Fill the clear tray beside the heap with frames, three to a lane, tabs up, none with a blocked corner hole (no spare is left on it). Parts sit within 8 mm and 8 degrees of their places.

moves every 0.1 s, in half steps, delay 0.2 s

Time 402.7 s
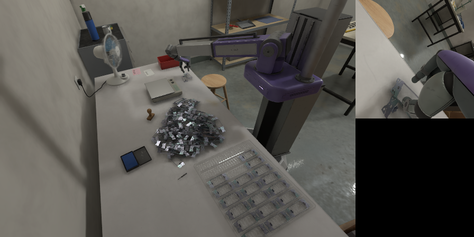C543 R505695612511596475591500541016t515523622i515572623m506536586r492532578l482532571e495640594

hold
hold
hold
hold
hold
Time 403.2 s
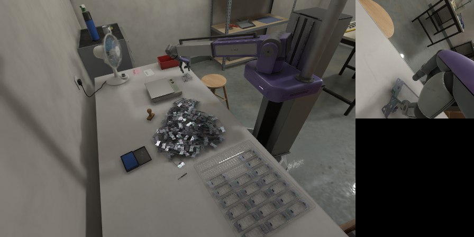C543 R505695612511596475591500541024t515518622i515577623m506537586r492532578l482532571e495640594

hold
R500502498
R500510498
R500520500
R502532500
R502534500
R500528498
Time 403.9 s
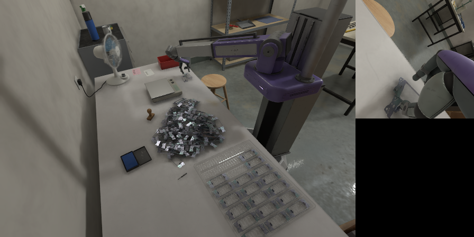C543 R505698612511596475591500541024t515518622i515577623m506537586r492532578l482532571e495643595

R500516498
hold
hold
Rt500501500i500496500
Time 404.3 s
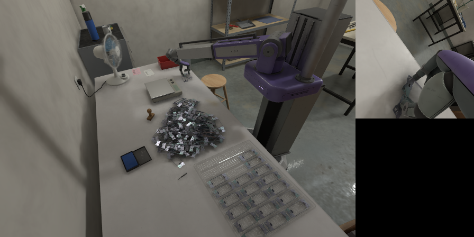C543 R505702612511596475591500541024t515518622i515577623m506537586r492532578l482532571e495647595

Rt500504500i500489499
R502500500t500508500
Rt500501500i500495499
Rt501505499i501494499m500499499r500499499l501500499
Rt501510498i501489499m500498496r500499496l502500497
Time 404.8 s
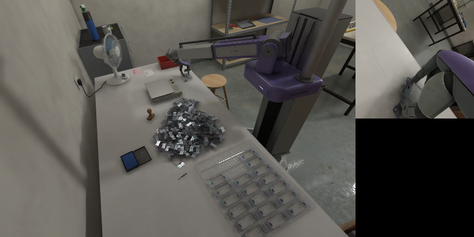C543 R505702612511596475591500541019t514519622i515570623m506537586r492532578l482532571e495647595

Rt502513497i501487498l502499496
Rm500498496r500499496l502499496
Rt502510498i502490498m500498496r500499496l502499496
Rt502506499i501495499m500498496r500499496l501499496
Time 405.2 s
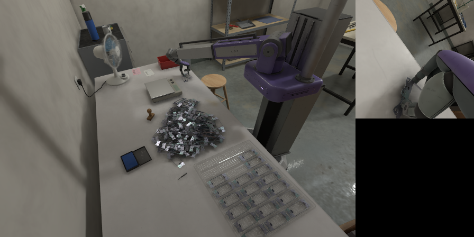C543 R505702613511596475591500541017t514519622i515568623m506535583r492531575l483531567e495647595

Rt501505499m500499496r500499496l501500497
Rt501506499m500499496r500499496
R500496498m500500497r500500496l500501499
R500484498
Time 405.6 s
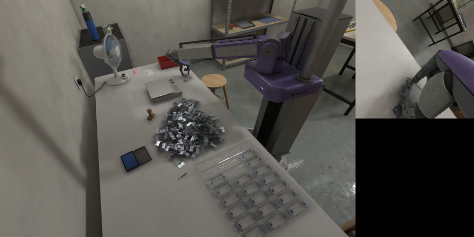C543 R505702613511596475591500541017t514519622i515569623m506533578r492530571l483530562e495647595

R500462498
R502430500
R502410500
R502416500
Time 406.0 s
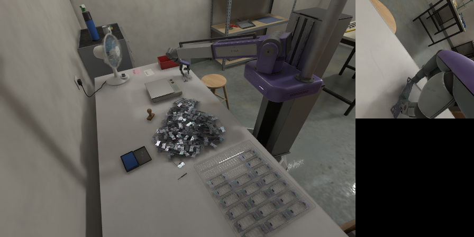C543 R505700612511596475591500541017t515519622i515568623m507533576r492530569l483531561e495644595

R500436498l501500501
R500466498t501508499i500493499
R500486498t501507499m500500499r500500498l501500500
Rt501506499i501494499l500500501
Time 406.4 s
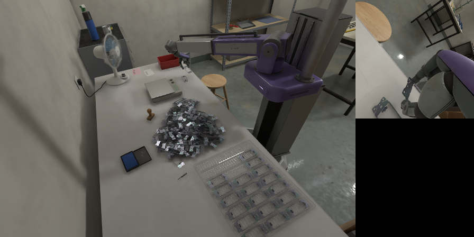C543 R505684612511596476591500541017t515519622i515568623m507533576r492530569l483531561e495630594

Rm500500501r500500499
Rt500505500m500500501
R492498490498496502500i500495500l501500502
R476496479493492505500m500500501r499500500
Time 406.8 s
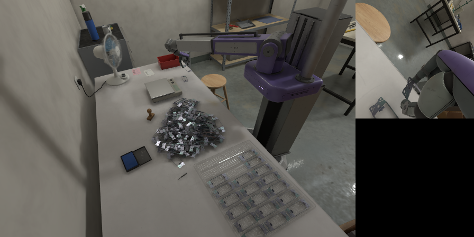C543 R505683612511596475591500541017t515519622i515569623m507533576r492530569l483531561e495630594

R448490456487482512500t500505499
R424488435482474519500i501494499r499500500
R405484417479466522500
R397484407475464523500
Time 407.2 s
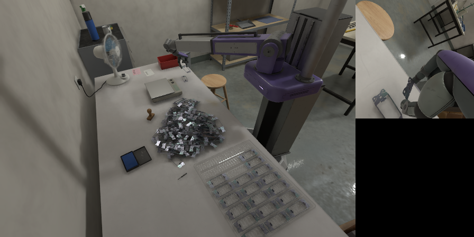C543 R498682607509595471587507548017t515519622i515569623m507533577r492530570l483530562e491627589

R398484401474462525500
R401486395474462525500
R407486390474462525500
R409486387473460523500
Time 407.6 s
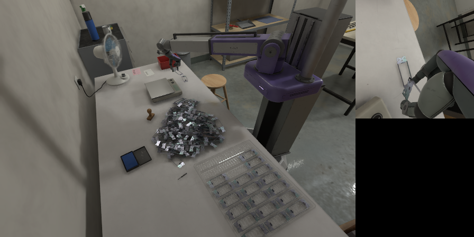C543 R479680589503590458571528565017t515519622i515568623m507533577r492530570l483530562e481622575

R415486382473460523500
R421488379475462523500
R426488374475462523500
R432488369475462523500
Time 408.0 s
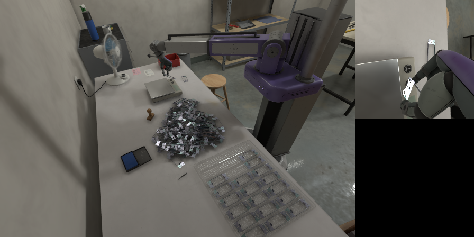C543 R461677567504583444547548574017t515519622i515568623m507533577r492530570l483530562e472619560

R436490368473460523500
R442490367473462523500
R447490364475462523500
R452490361475462521500
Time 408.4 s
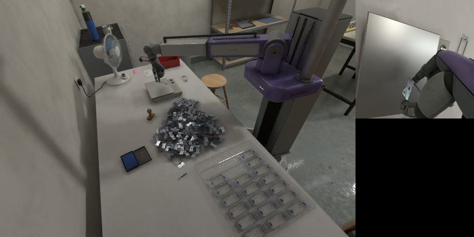C543 R448675542509573432519565573017t515519622i515568623m507533577r492530570l483530562e465618545

R458492358475462521500
R463494357473464521500
R469494355473464523500
R475494356473464521500
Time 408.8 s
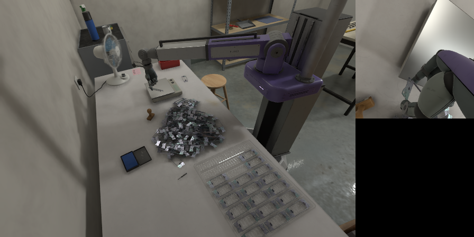C543 R440674518516565426495576565017t515519622i515568623m507533577r492530570l483530562e461618532

R482494353475464521500
R486494352473466521500
R492496353473468521500
R498498352473468521500
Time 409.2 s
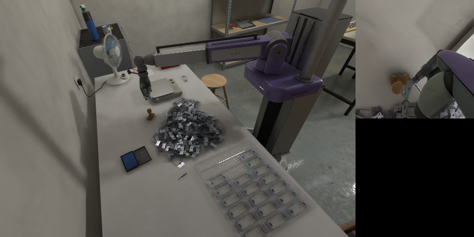C543 R434673486528554421468583545017t515519622i515568623m507533577r492530570l483530562e457621510

R505498352473468521500
R509496351473468521500
R515498352473470521500
R521500353473470521500
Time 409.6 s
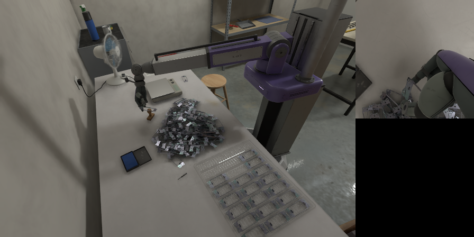C543 R434672458539545420449583522017t515519622i515568623m507533577r492530570l483530562e457625492

R527500354471472520500
R531500355472472519500
R536500356472474519500
R540502357472474519500
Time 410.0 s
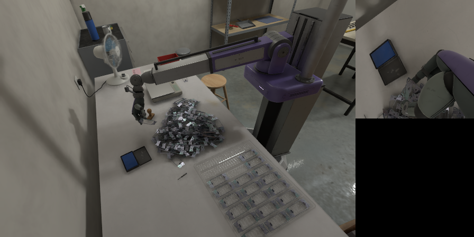C543 R438672430550537421436577496017t515519622i515568623m507533577r492530570l483530562e458631473

R546504358471476520500
R550504359472478519500
R557506365472480519500
R561506366472482519500
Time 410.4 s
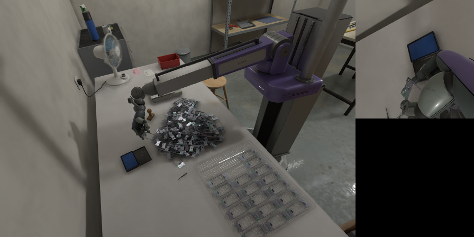C543 R446673402559530425430566472017t515519622i515568623m507533577r492530570l483530562e462638453

R567506367472482519500
R571508368472484517500
R574508371472486517500
R578510373472486517500
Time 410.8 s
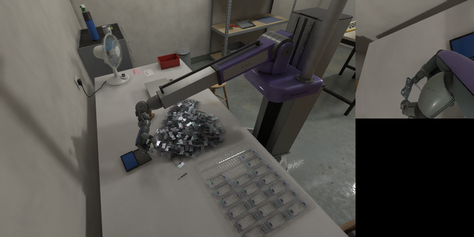C543 R457674376565524428428550452017t515519622i515568623m507533577r492530570l483530562e470646434

R583512377472488517500
R586512381472490515500
R592514384475492513500
R593514389475494513500
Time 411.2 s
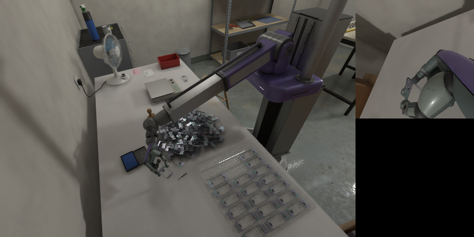C543 R470676355569520430429535439017t515519622i515568623m507533577r492530570l483530562e478652419

R598516392475496513500
R600518394477496513500
R600520403479498512500
R594522412481498512500
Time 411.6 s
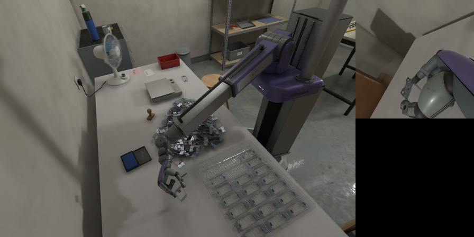C543 R490679330571514431429515431017t515519622i515568623m507533577r492530570l483530562e495664397

R572522440485500511500
R539524469492500509500
R504520501505500513500
R484514519518500522500
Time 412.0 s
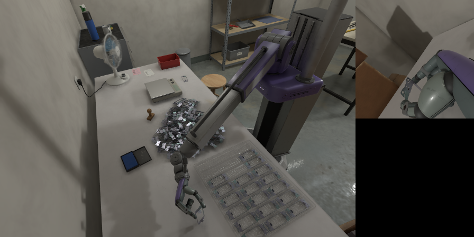C543 R506684314571512430430502429017t515519622i515568623m507533577r492530570l483530562e507671385

R476508528533500536500
R478504526544500544500
R481504523550500552500
R484502519552500554500
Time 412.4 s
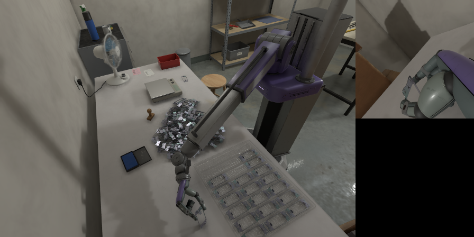C543 R503687317568528432429500429017t516519622i516568623m507533577r492530570l483530562e506667387

R484506517552500554500
R486508518552500552500
R487512516552500554500
R491514512552500554500
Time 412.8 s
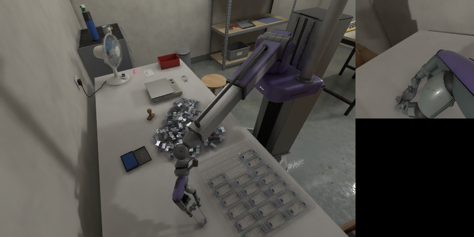C543 R499691321548573452429500429017t515519622i515568623m507533577r492530570l483530562e511648383

R492518511552500554500
R494520509552500552500
R497522505552500552500
R499522504550500552500
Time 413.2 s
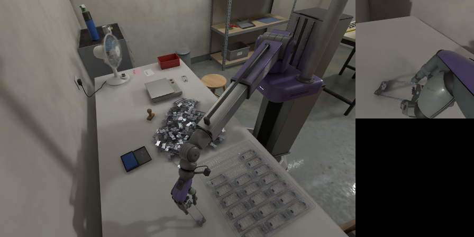C543 R496695325518597482429500429017t515519622i515568623m507533577r492530570l483530562e521641373

R502506502542500544500
R504484499532500533500
R507456497520500521500
R509440494510500510500
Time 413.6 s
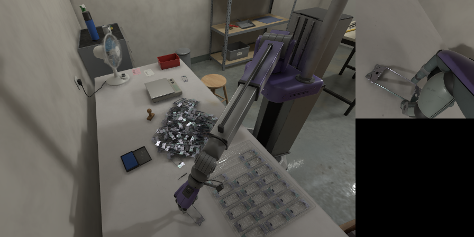C543 R494698326491599509429500429017t515519622i515568623m507533577r492530570l483530562e530642364

R509438496
R507450495
R507472497
hold
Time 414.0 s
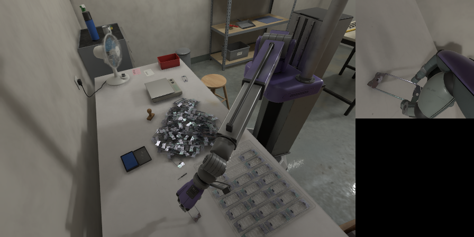C543 R495687325482597518429500429017t515519622i515568623m507533577r492530570l483530562e535632360

hold
hold
hold
hold
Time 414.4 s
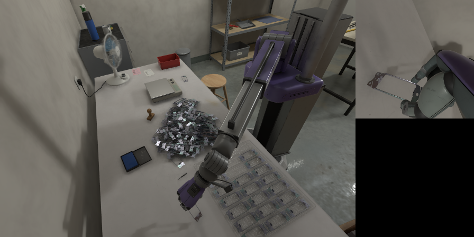C543 R496685325482597518429500429017t515519622i515568623m507533577r492530570l483530562e535631359

R499496504
hold
R501496504
hold
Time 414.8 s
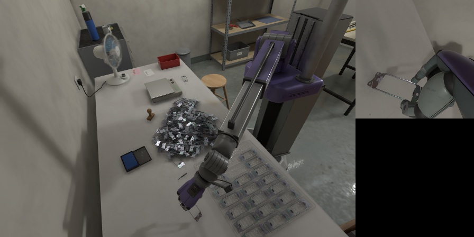C543 R496685325482597518429500429017t515519622i515568623m507533577r492530570l483530562e535631359

hold
hold
R511492515505494495500
R524484530508484489500
R546476555512468480500
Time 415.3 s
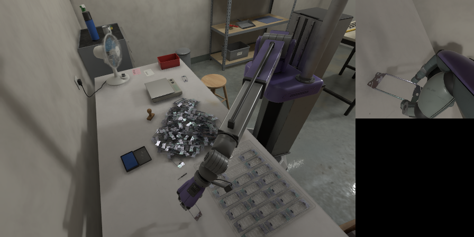C543 R496685325482597518430500429017t515519622i515568623m507533577r492530570l483530562e535631360

R567474571514454470500
R585480583514442464500
R597488584510434461500
R604502581502432464500
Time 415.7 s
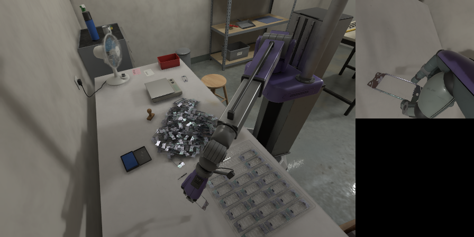C543 R506681336491597523448515416017t515519622i515568623m507533577r492530570l483530562e536623372

R608512580496430462500
R613522577489432465500
R609530574485436466500
R606534569480442467500
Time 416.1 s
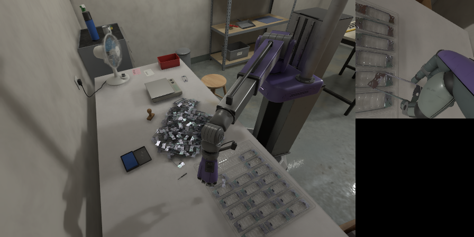C543 R526682351503597523495523403017t515519622i515568623m507533577r492530570l483530562e538624388

R597536565478448469500
R573530550481462475500
R552522535487474483500
R527512518494486491500
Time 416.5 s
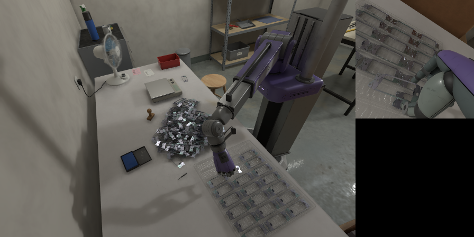C543 R546689363515598513534507406017t515519622i515568623m507533577r492530570l483530562e542634401

R511504508
hold
hold
R502508502
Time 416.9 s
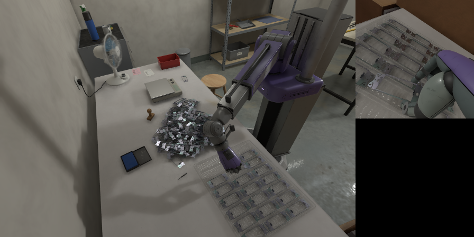C543 R551691366519598510542501409017t515519622i515568623m507533577r492530570l483530562e542636403

R504518503500500498500
R504530503
R500532502498502498500
R500526502
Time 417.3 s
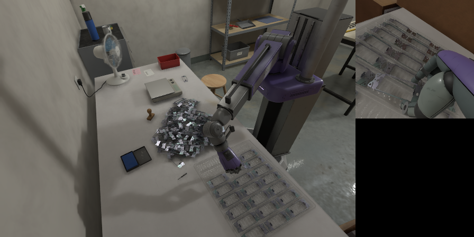C543 R551693366519598510542501409017t515519622i515568623m507533577r492530570l483530562e542638403

R498516502
R500506500
hold
hold
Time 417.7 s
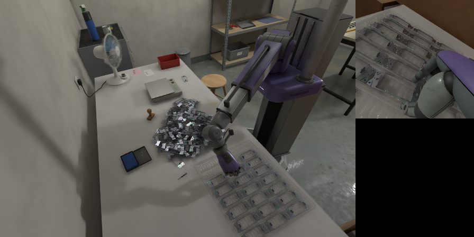C543 R551698366521597509542500409017t515519622i515568623m507533577r492530570l483530562e542643403

R500498502
hold
Rt500503500i500498500l500500501
Rt499500500i500499500r500500501l500500501
R500496502t500499500i500501500r501500500l501500500
Rr500500499l501500500
R500494502t500499500i500501500r500500499
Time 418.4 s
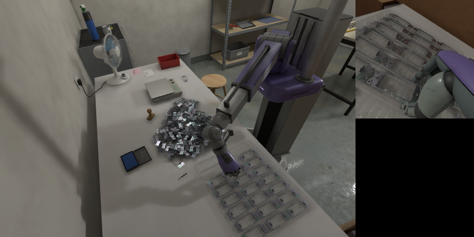C543 R551699366521597509542500409018t515518622i515569623m507533577r492530571l482530563e542643403

Rt500499500i500501500
R502490502t500497500i500503500
R502480502t500498500i500504500m500500502r500500501l500500501
R492464507502504500500t501500500i500505500m500501503r499501503l500501504
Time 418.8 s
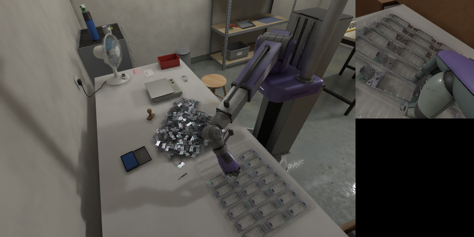C543 R551698366521597509542500409020t515517622i515570623m507533577r492530570l482530562e542642403

R477448513506512499500t501502500i500504500m500501503r500500505l500501505
R451440527511526494500t500502500i499503500m500501503l500501505
R426438542518544492500m500501503r500501503l500502505
R403444555523558488500m500501503r499501502l500501502
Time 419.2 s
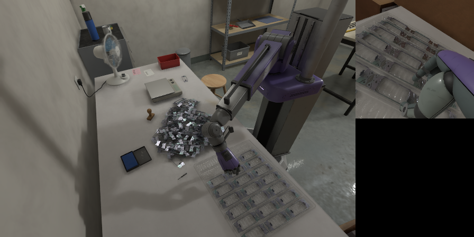C543 R548691367521597511537502407023t515516622i516576623m507534580r492530574l482531566e539635405

R394448566527566487500i500501500m500501503r499501502l500501502
R390454575527570487500m500501503
R393456582527572487500m499501503
R394458588525574487500l501500501
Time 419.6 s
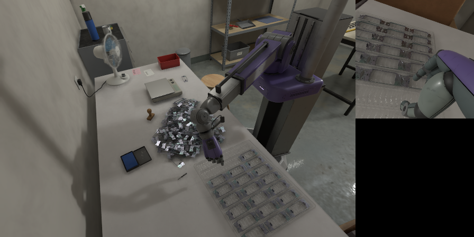C543 R533681376532594514506513401024t515517622i515577623m507535583r491531577l482532569e530627413

R399462593526574485500
R399466599524578485500m500501501
R404470605523580487500
R410472608521580486500
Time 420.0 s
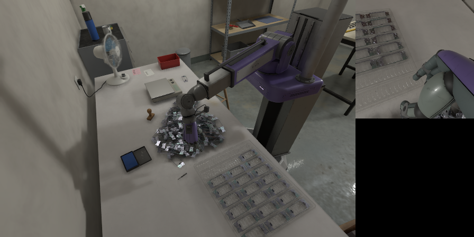C543 R511673394549586509457533416025t515517622i515578623m506536586r491531578l482532570e516618430

R415476613521580486500
R420480618519580486500
R423482623519582488500
R430486626517582487500
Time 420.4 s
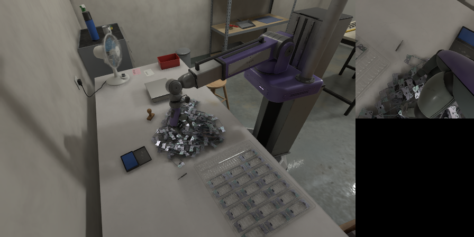C543 R494667414558581491426548454025t515517622i515578623m506536587r491531578l482532570e507612447

R436490630517582487500
R441494633517582489500
R448496632516580491500
R455498636516580491500
